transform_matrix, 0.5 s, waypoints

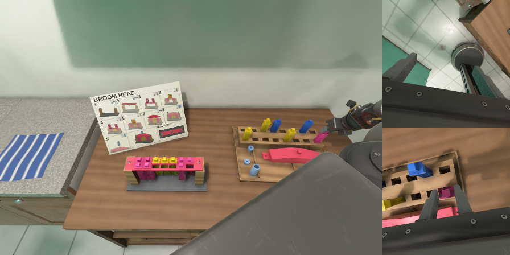R 266 -868 142, 35 -22 -91, -53 -85 0, 31. L 420 473 479, 0 0 -100, 0 -100 0, 110. Base. Head -30 50. Camera 117 -39 810, 56 -32 -77, -50 -87 0
right matrix: 0.770 -0.531 0.355 0.266 -0.482 -0.848 -0.221 -0.868 0.418 -0.001 -0.908 0.142; gripper: 0.031
left matrix: 1.000 0.000 0.000 0.420 0.000 -1.000 -0.001 0.473 0.000 0.001 -1.000 0.479; gripper: 0.110
base: 0.000 0.000 0.000
head: -0.523 0.872

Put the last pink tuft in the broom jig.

right matrix: 0.766 -0.531 0.361 0.265 -0.480 -0.847 -0.227 -0.868 0.427 0.001 -0.904 0.143; gripper: 0.000
left matrix: 1.000 0.000 0.000 0.419 0.000 -1.000 -0.001 0.473 0.000 0.001 -1.000 0.478
base: 0.000 0.000 0.001
